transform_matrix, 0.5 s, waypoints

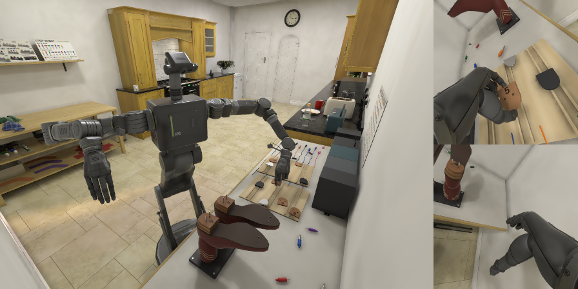R 298 -397 327, 0 0 -100, 100 1 0, 96, tips 15 -12 123, 21 106 124, 4 106 125, -13 107 122, -28 104 102. L 363 434 76, 0 0 -100, -51 86 0, 37, tips 16 -10 124, 15 -81 125, 6 -44 67, -9 -40 59, -21 -40 54. Base. Camera 987 -370 778, -76 47 -44, 53 85 0
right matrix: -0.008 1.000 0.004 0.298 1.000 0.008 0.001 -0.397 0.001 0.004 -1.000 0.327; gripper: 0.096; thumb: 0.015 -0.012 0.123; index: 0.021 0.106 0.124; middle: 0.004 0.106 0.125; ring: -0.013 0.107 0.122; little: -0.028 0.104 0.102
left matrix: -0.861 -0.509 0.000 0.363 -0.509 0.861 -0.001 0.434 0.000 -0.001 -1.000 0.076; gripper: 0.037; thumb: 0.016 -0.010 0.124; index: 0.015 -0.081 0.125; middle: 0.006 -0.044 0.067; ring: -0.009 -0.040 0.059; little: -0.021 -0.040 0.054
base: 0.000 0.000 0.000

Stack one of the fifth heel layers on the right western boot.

right matrix: -0.009 1.000 0.004 0.298 1.000 0.009 0.002 -0.398 0.002 0.004 -1.000 0.326
left matrix: -0.621 -0.783 0.005 0.389 -0.783 0.621 -0.002 0.325 -0.002 -0.005 -1.000 0.140; gripper: 0.023; thumb: 0.016 -0.019 0.124; index: 0.016 -0.073 0.125; middle: 0.006 -0.044 0.063; ring: -0.010 -0.041 0.057; little: -0.021 -0.041 0.051
